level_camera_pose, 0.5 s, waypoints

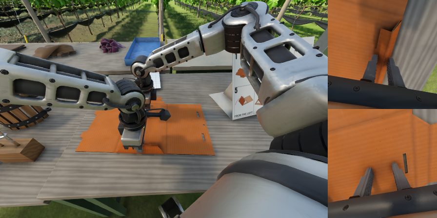R -75 385 390, -1 100 1, 3 -1 100, 40. L -80 373 214, -1 100 0, -3 0 -100, 22. Base. Head -33 44. Camera 399, 0 69 73, 100 0 0
R481596347499600501503499600040 L480593303499600500497500400022 B500500500 E500500

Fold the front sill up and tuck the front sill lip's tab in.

R482601346500600500503500600040 L480594302499600500497500400010
